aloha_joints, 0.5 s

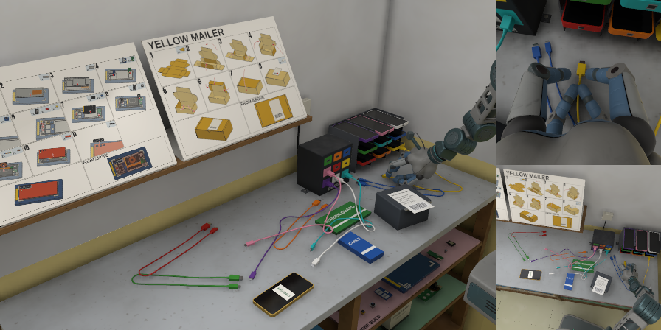R joints 34 -13 42 119 -29 -14 94, 684 -116 23, 65 24 -72, -22 -84 -49, 21, tips 0 -31 157, 30 0 157, 0 10 155, -10 0 155. Torso joints 579. Base. Camera -368 1014 854, 78 -41 -47, -47 -88 -1
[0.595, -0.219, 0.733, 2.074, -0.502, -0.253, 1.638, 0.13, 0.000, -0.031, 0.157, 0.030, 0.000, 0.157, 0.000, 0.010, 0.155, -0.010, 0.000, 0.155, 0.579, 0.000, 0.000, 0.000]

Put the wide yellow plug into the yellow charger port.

[0.594, -0.219, 0.734, 2.072, -0.501, -0.251, 1.639, 0.26, 0.000, -0.025, 0.157, 0.025, 0.000, 0.157, 0.000, 0.036, 0.158, -0.036, 0.000, 0.158, 0.579, 0.000, 0.000, 0.000]
